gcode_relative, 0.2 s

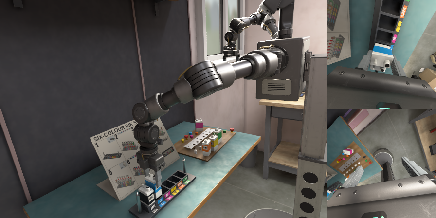R 420 -280 431, 0 -1 -100, -42 -91 0, 110. L 372 712 107, 0 0 -100, -100 7 0, 51. Base. Camera -133 1209 606, 61 -74 -28, -78 -61 -10

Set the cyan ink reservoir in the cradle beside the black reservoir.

T2 G91 G1 X0.1 Y-0.2 Z-11.0 A0.0 B0.0 C0.0 S41.0
